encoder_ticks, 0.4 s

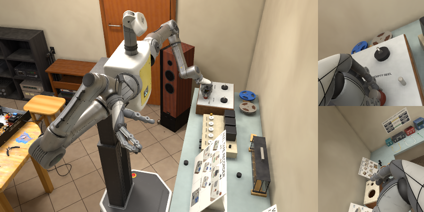R joints -45 66 108 144 -106 104 -49, 257 -529 670, 92 -9 -39, -16 -97 -16, 104, tips 9 -10 133, 25 112 135, 7 113 135, -11 113 131. L joints 19 89 -78 117 -2 -46 119, 431 511 138, -1 0 -100, -89 -45 0, 11, tips 16 -36 134, 27 -64 136, 6 -62 134, -11 -45 62. Torso joints 912. Base. Camera 451 -1179 1305, -17 77 -61, 98 21 -1
1535,2798,3278,3686,842,3234,1489,104,9,-10,133,25,112,135,7,113,135,-11,113,131,2263,3065,1163,3382,2020,1522,3407,11,16,-36,134,27,-64,136,6,-62,134,-11,-45,62,912,0,0,2048

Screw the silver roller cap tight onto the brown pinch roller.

1535,2798,3277,3686,841,3233,1489,104,9,-10,133,25,112,135,7,113,135,-11,113,131,2263,3066,1163,3383,2019,1525,3405,12,16,-35,134,26,-66,136,5,-63,134,-11,-45,61,912,0,0,2048
